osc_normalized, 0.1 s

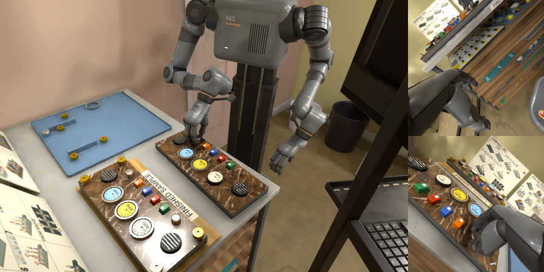R 421 -55 926, 2 0 -100, 97 -26 2, 16, tips 17 30 123, 25 62 124, 6 62 124, -14 43 57. L 249 251 783, 0 0 -100, -87 50 0, 80, tips 17 2 123, 28 -94 124, 6 -95 125, -17 -96 121. Base. Camera 1131 314 1533, -72 -35 -60, -44 90 1

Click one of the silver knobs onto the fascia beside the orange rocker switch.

[0.000, 0.001, 0.031, 0.000, 0.000, 0.000, 0.97, 0.000, 0.000, 0.000, 0.000, 0.000, 0.000, 0.000, 0.000, 0.000, 0.000, 0.000, 0.000, 0.000, 0.000, 0.000, 0.000, 0.000, 0.000, -0.67, 0.000, 0.000, 0.000, 0.000, 0.000, 0.000, 0.000, 0.000, 0.000, 0.000, 0.000, 0.000, 0.000, 0.000, 0.000]
